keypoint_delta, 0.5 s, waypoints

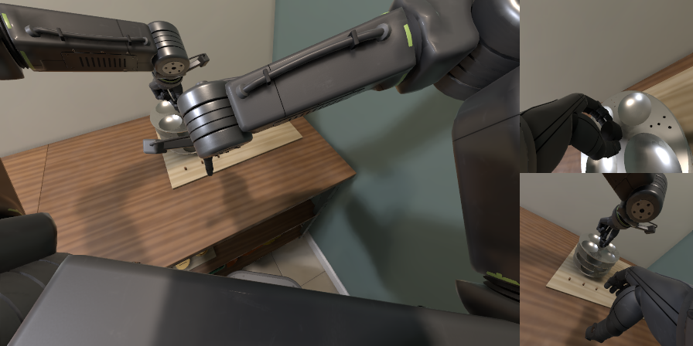R -110 318 253, -17 98 -4, -19 0 98, 64, tips 12 1 105, 18 77 105, 3 77 105, -11 78 102, -23 77 91. L -240 346 472, 0 100 0, 72 0 -69, 29, tips 12 -18 104, 19 -60 105, 5 -60 105, -8 -33 55, -18 -33 50. Base. Camera 501, 0 83 55, 100 0 0

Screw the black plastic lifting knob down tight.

R500500500500500496499500505t500500500m500500500r500500500l500502499 L500500500486500512513500486t502477493i499512497m499512496r500500497l500500498 B500500500
